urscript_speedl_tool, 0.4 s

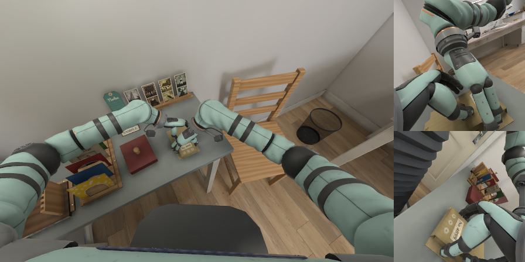R -45 567 293, -2 100 5, -93 0 -38, 67, tips 13 -2 104, 18 76 106, 4 78 106. L -45 547 324, 33 88 -34, -88 15 -46, 40, tips 13 -13 104, 18 -66 106, 4 -65 106. Base. Head 2 52. Camera 583, 0 84 55, 100 0 0

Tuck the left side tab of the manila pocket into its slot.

speedl(in_tool([0.001, 0.008, -0.002, 0.00, 0.00, 0.00]), a=5) # right
rq_move(33) # right
set_thumb([0.000, -0.005, -0.001]) # right
set_index([0.000, 0.006, 0.000]) # right
set_middle([0.000, 0.006, 0.000]) # right
speedl(in_tool([0.000, 0.000, 0.000, 0.00, 0.00, 0.00]), a=5) # left
rq_move(129) # left
set_thumb([0.000, 0.000, 0.000]) # left
set_index([0.000, 0.000, 0.000]) # left
set_middle([0.000, 0.000, 0.000]) # left
set_base([0.000, 0.000, 0.000])
set_head([0.00, 0.00])
